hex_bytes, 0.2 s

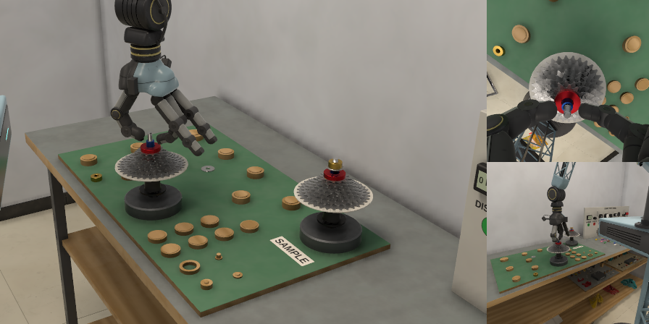R -189 570 1335, 0 100 0, 93 0 -37, 28, tips 0 -27 157, 30 124 157, 0 25 160, -30 122 159. Camera 740, 0 42 91, 100 -1 0

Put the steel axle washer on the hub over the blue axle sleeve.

8398117517FF8017C8C468007F380080080080080080D800800800800
